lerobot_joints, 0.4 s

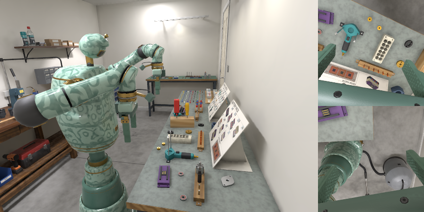R joints 144 86 -122 121 149 -130 83, 327 -413 325, 0 0 -100, 0 -100 0, 110. L joints 126 13 -101 92 154 -105 107, 410 14 385, 0 0 -100, 0 100 0, 110. Torso joints 415. Base. Camera 469 -1040 613, -5 95 -29, 100 4 -4
{"right_j1.pos": 143.6, "right_j2.pos": 86.4, "right_j3.pos": -121.7, "right_j4.pos": 121.2, "right_j5.pos": 149.5, "right_j6.pos": -130.5, "right_j7.pos": 82.8, "right_grip.pos": 100, "left_j1.pos": 126.1, "left_j2.pos": 13.4, "left_j3.pos": -101.2, "left_j4.pos": 91.9, "left_j5.pos": 154.2, "left_j6.pos": -104.7, "left_j7.pos": 107.4, "left_grip.pos": 100, "t1.pos": 414.6, "forward.pos": 0.0, "left.pos": 0.0, "turn_left.pos": 0.0}

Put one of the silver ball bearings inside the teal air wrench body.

{"right_j1.pos": 143.5, "right_j2.pos": 86.3, "right_j3.pos": -121.7, "right_j4.pos": 121.2, "right_j5.pos": 149.4, "right_j6.pos": -130.4, "right_j7.pos": 82.8, "right_grip.pos": 100, "left_j1.pos": 126.1, "left_j2.pos": 13.4, "left_j3.pos": -101.2, "left_j4.pos": 91.9, "left_j5.pos": 154.2, "left_j6.pos": -104.7, "left_j7.pos": 107.3, "left_grip.pos": 100, "t1.pos": 414.6, "forward.pos": 38.6, "left.pos": 60.1, "turn_left.pos": -12.3}
